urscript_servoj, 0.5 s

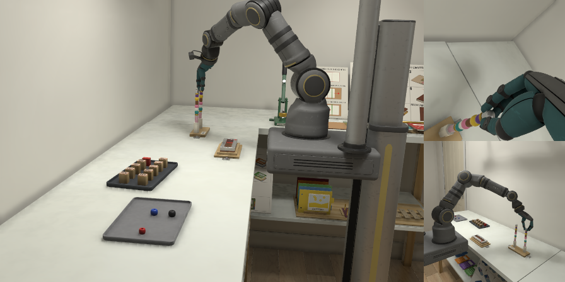R joints -9 32 -59 97 18 34 20, 443 -332 972, 1 3 -100, 36 -93 -3, 4, tips 11 31 104, 20 47 105, 5 48 104. Torso joints 517. Base. Camera 181 1403 1174, 12 -97 -23, -99 -13 3
servoj([-0.1631, 0.5557, -1.0242, 1.6903, 0.3096, 0.5908, 0.3523])
rq_move(242)
set_thumb([0.011, 0.031, 0.104])
set_index([0.020, 0.047, 0.105])
set_middle([0.005, 0.048, 0.104])
set_torso([0.517])
set_base([0.000, 0.000, 0.0000])

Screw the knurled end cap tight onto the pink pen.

servoj([-0.2141, 0.9600, -1.2548, 1.3481, 0.3233, 1.1172, 1.1368])
rq_move(255)
set_thumb([0.014, 0.043, 0.099])
set_index([0.018, 0.040, 0.103])
set_middle([0.005, 0.043, 0.102])
set_base([0.000, 0.000, 0.0002])
